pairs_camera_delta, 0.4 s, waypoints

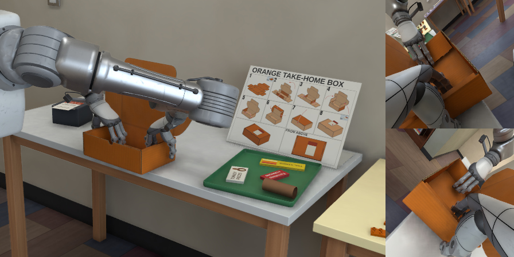R -92 81 1679, 14 86 50, -82 -18 55, 68, tips 14 24 133, 25 110 135, 6 105 135, -11 102 131. L -297 54 1790, -4 92 40, -82 -26 50, 65, tips 12 -10 134, 25 -92 136, 6 -92 136, -12 -92 132. Base. Camera 1394, 4 -95 -31

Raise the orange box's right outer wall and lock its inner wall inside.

R: position x=+1 y=+1 z=+1 rotation rx=-0.1 ry=+0.1 rz=+0.0 grip=-40 thumb thumb_x=+3 thumb_y=+19 thumb_z=+0 index index_x=+3 index_y=-18 index_z=+2 middle middle_x=+0 middle_y=-27 middle_z=-2 ring ring_x=-3 ring_y=-31 ring_z=-3 | L: position x=-3 y=+11 z=+4 rotation rx=+1.2 ry=-0.4 rz=+1.5 grip=+2 thumb thumb_x=+0 thumb_y=-1 thumb_z=+0 index index_x=+1 index_y=-4 index_z=+1 middle middle_x=+0 middle_y=+0 middle_z=+0 ring ring_x=+0 ring_y=+0 ring_z=+0 | base forward=+0 left=+0 turn_left=+0.0
